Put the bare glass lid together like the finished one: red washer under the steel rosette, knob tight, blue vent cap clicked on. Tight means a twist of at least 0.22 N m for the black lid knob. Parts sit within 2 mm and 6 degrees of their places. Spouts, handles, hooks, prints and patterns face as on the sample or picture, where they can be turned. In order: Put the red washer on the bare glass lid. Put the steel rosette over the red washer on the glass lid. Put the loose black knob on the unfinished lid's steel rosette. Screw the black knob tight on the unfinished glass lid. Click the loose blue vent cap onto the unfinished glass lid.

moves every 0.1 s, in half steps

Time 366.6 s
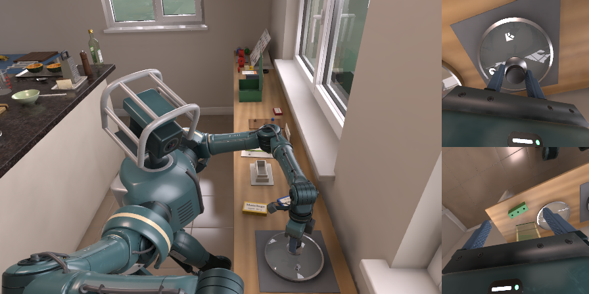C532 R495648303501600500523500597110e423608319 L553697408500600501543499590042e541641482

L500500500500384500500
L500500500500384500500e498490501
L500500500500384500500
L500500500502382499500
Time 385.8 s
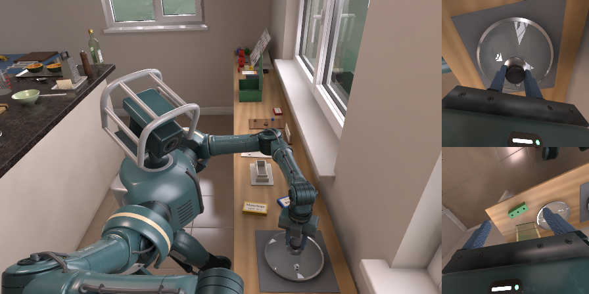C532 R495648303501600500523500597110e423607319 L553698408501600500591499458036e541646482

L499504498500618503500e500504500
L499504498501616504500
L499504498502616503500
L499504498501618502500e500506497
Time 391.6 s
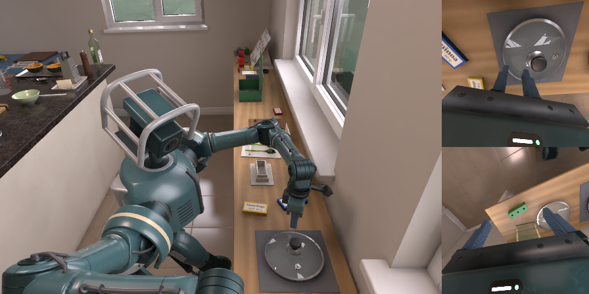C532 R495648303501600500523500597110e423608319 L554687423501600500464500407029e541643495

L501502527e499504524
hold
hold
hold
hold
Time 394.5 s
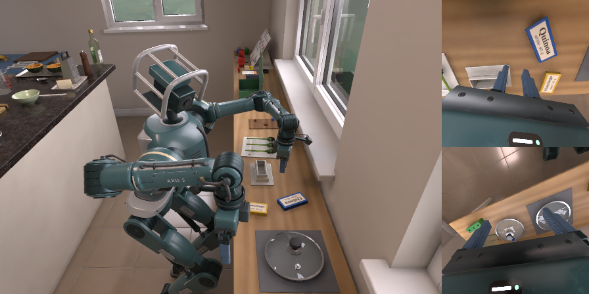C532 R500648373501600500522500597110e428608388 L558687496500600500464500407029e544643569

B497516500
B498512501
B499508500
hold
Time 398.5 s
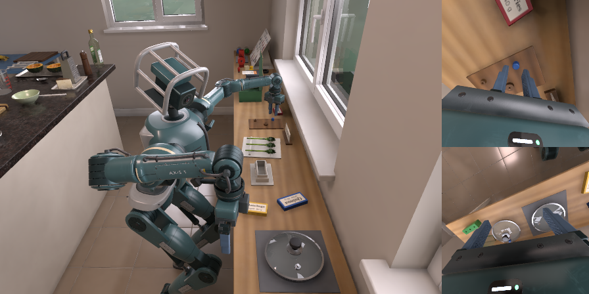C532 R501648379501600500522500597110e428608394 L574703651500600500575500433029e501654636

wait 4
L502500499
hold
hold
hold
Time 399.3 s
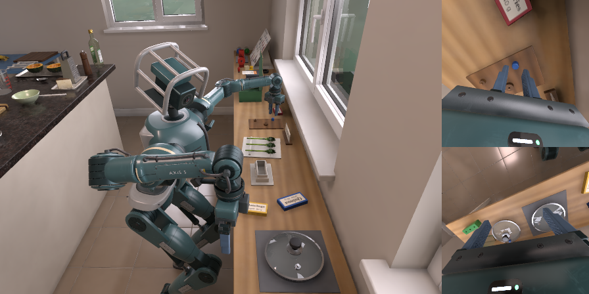C532 R501648379501600500522500597110e428608394 L574703651500600500575500433029e501654636

L499512498
L499526498
L500532500
L500530500
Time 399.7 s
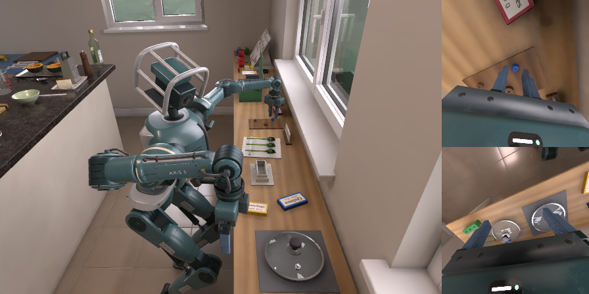C532 R501648379501600500522500597110e428608394 L574708651500600500575500433029e500654636

L500524500
L500516500
L500510500
hold
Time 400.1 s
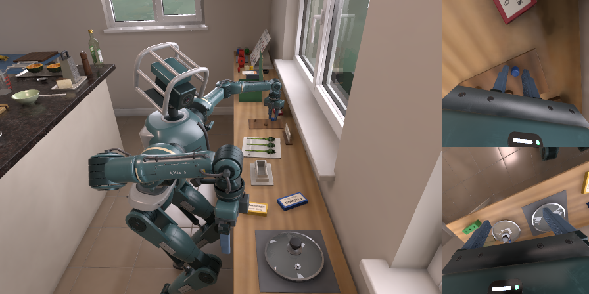C532 R501648379501600500522500597110e428608394 L574711651500600500574500433029e500655636

L500502500
L500500500500500500478
hold
hold
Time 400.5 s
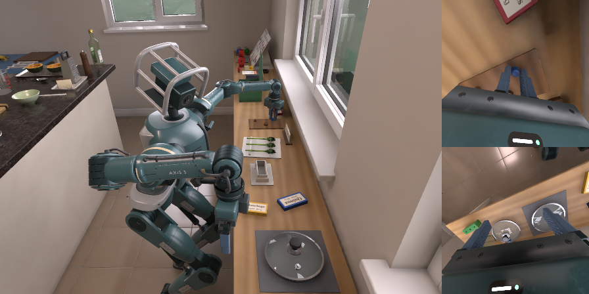C532 R501648379501600500522500597110e428608394 L574711651500600500575500433020e500655636

hold
hold
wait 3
L500484500
L500462500
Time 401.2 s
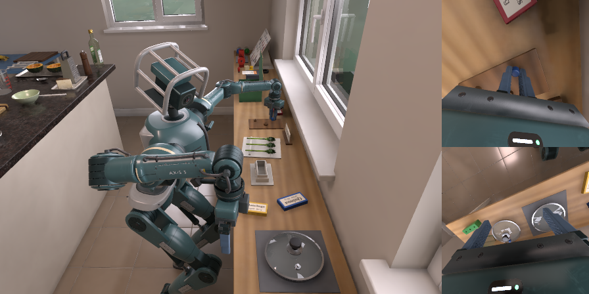C532 R501648379501600500522500597110e428608394 L574710651500600500574500433016e500655636

L500436500
L500420497
L500410484
L498414468
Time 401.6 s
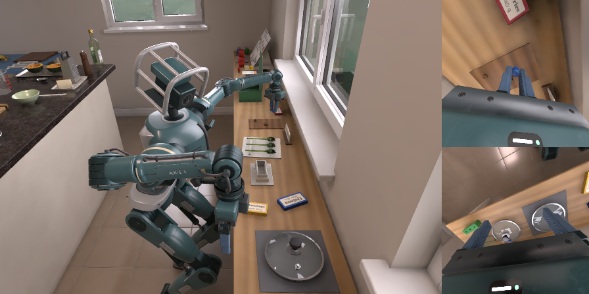C532 R501648379501600500522500597110e428608394 L574694650500600500575500433016e501653636

L496438444
L494468425
L494488431
L496498450
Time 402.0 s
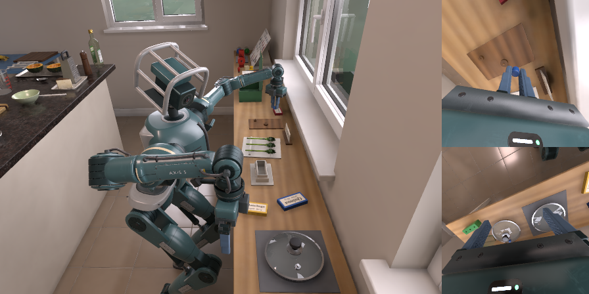C532 R501648379501600500522500597110e428608394 L573685637500600501574500433016e501652636

L499502473
L500502490
hold
hold
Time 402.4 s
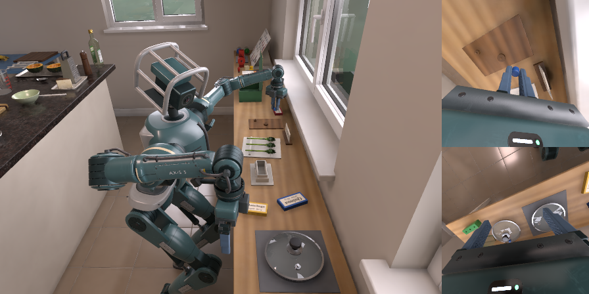C532 R501648379501600500522500597110e428607394 L572686633500600500575500433016e500652636

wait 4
L501500502 B500499500
B501496500
L500500500 B501492500
B502487500
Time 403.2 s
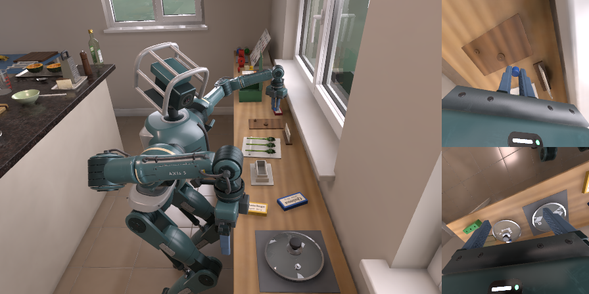C532 R501648378501600500522500597110e428608392 L572686632500600500574500433016e500652635

B503483500
B504479499
B504475499
B504472499
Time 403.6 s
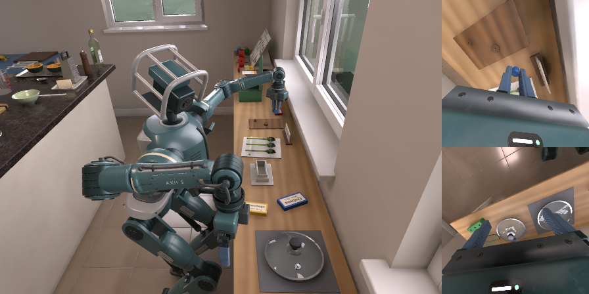C532 R500648369501600500523500597110e427608384 L572686623500600500574500433016e500652626

B505469500
B506466500
B506464499
B506462499
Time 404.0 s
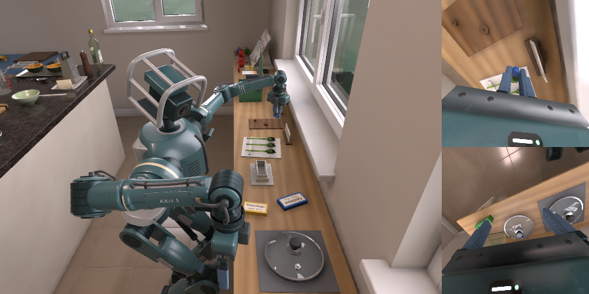C532 R499648357501600500523500597110e426608370 L571686611500600500574500433016e499652612

B506461499
B506461500
B506461499
B507461499
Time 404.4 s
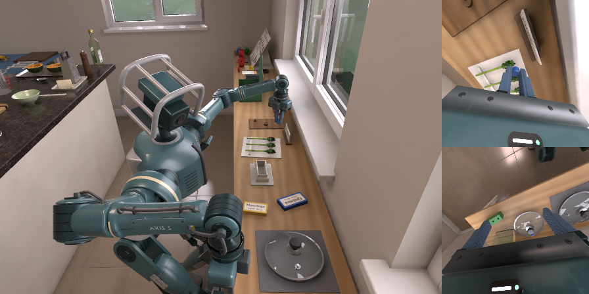C532 R498648340501600500523500597110e425608354 L571686594500600500574500433016e498652595

B507461499
B506463500
B505465500
B505467499
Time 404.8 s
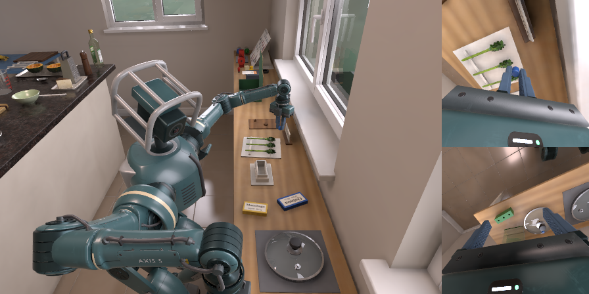C532 R496649324501600500523500597110e424608338 L570686578500600500574500433016e498652579

B505469499
B505473499
B504477500
B503480500
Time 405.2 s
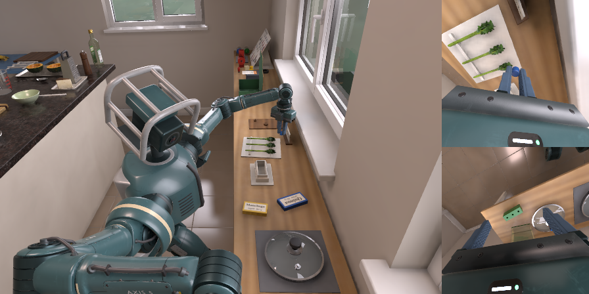C532 R495649310501600500523500597110e423608326 L569686564500600500574500433016e497652567

B502484500
B502488500
B502493500
hold
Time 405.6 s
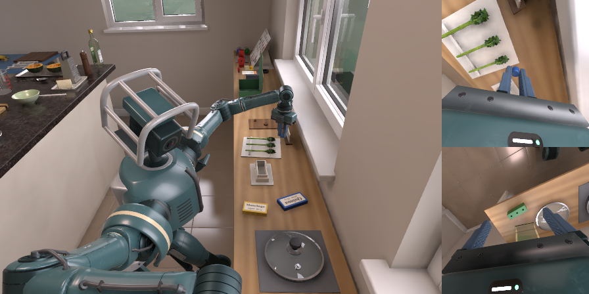C532 R495648305501600500523500597110e422608320 L569686559500600500574500433016e497652562

hold
hold
hold
hold
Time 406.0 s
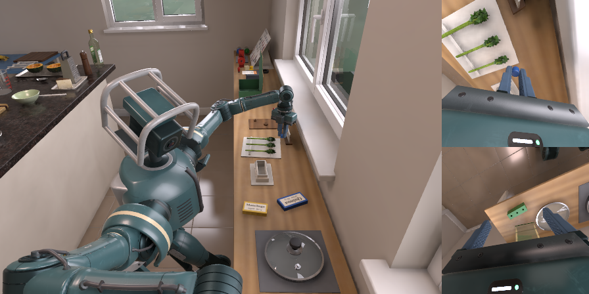C532 R495648305501600500523500597110e422608320 L569686559500600500574500433016e497652562

L498500481
L495500458
L494500431
L491500412
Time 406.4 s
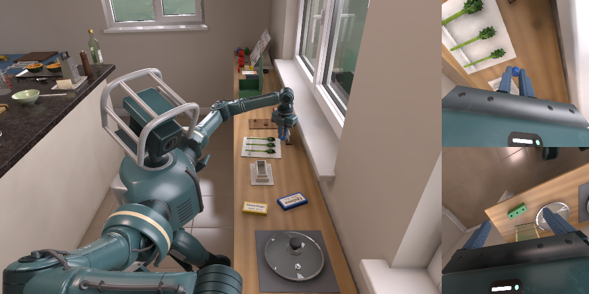C532 R495648305501600500523500597110e422608320 L568686551500600500574500433016e497652562

L490500398
L490498391
L490500388
L490500391
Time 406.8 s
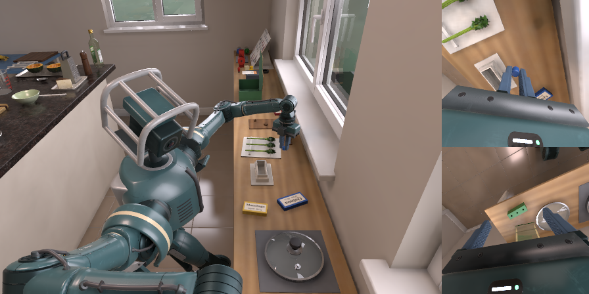C532 R495648305501600500523500597110e422607320 L566686529500600501574500433016e501652560

L490500391e538494477
L490500391e542486472
L488500389e546488468
L490498391
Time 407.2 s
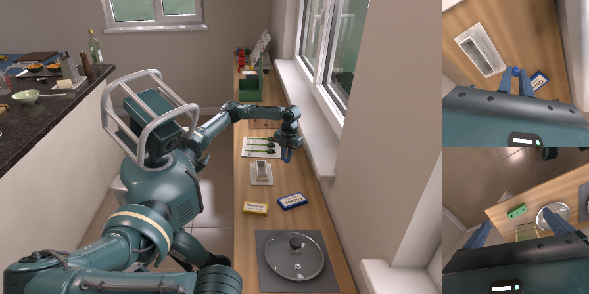C532 R495649305501600500523500597110e422608321 L564686506500600501574500433016e510650554

L490500391
L490500391
L490500391
L490500391e556488435
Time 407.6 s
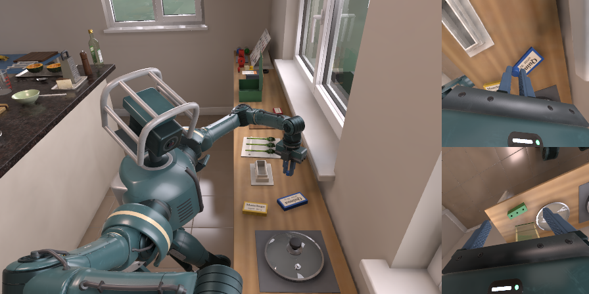C532 R495648305501600500523500597110e422607320 L561685483500600500574500433016e522649544

L490500391e552486433
L490498391
L490500391
L490500391
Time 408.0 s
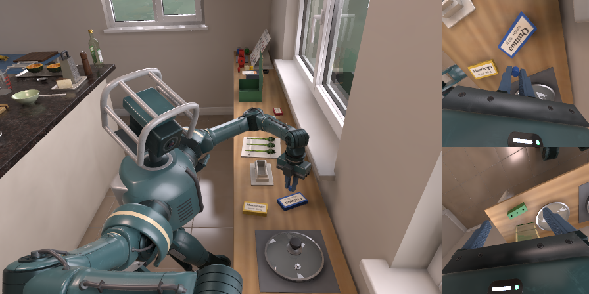C532 R495648305501600500523500597110e422607320 L559685463500600500574500433016e532647528

L490500391
L488500392e532488408
L488500392e525486409
L490498391
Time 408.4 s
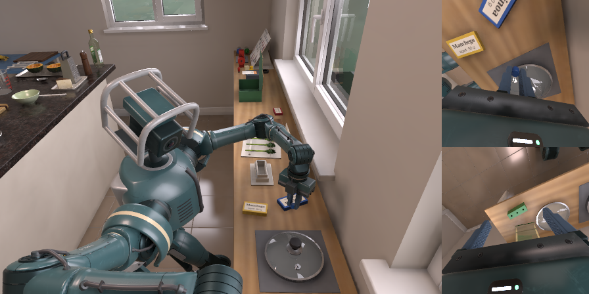C532 R495648305501600500523500597110e422608320 L557685437500600500574500433016e539645509

L490500391
L491500392
L490500391
L490502391e491490395
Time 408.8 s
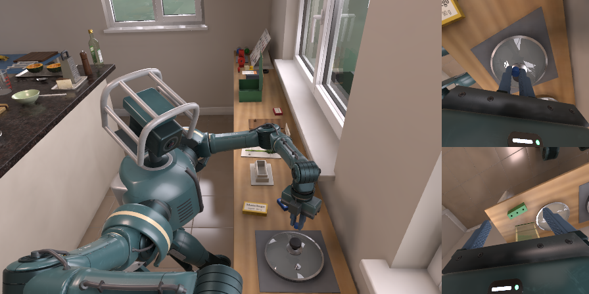C532 R495648305501600500523500597110e422607320 L554685414499600500574501433016e541644486

L491506395
L491510405
L493522434
L498532466
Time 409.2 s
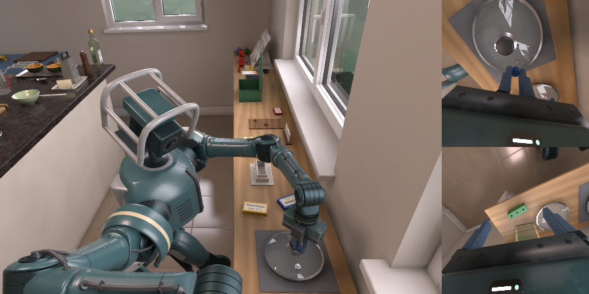C532 R495648305501600500523500597110e422608320 L552688395500600500574501433016e537644467

L501524489
hold
hold
hold
hold
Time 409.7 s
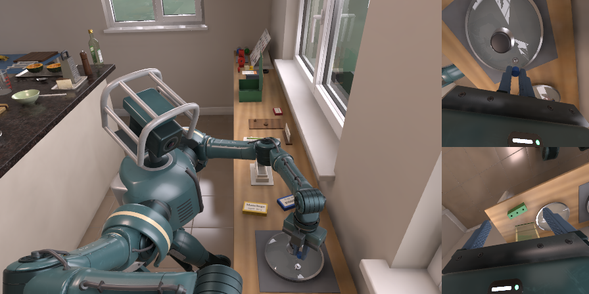C532 R495648305501600500523500597110e422608320 L552691393500600500574500433016e537646466

L500500500
L500508500
L500522500
L500534503
L500538503
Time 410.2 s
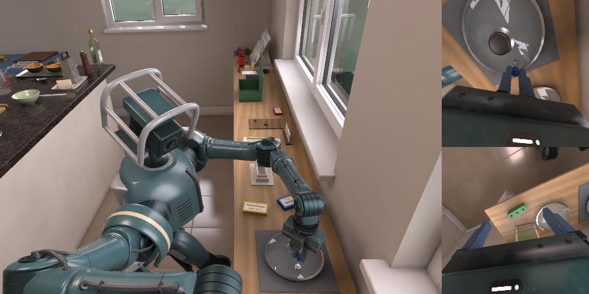C532 R495648305501600500523500597110e422608320 L552695394500600500574500433016e537648467

L500530500
hold
hold
hold
hold
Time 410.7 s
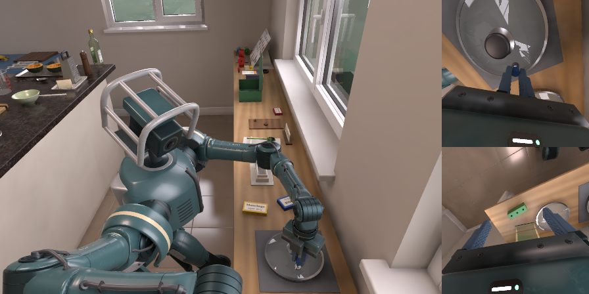C532 R495648305501600500523500597110e422608320 L552698394500600500574500433016e538650467

hold
L500502500
L500506500
L498510501
L498510501
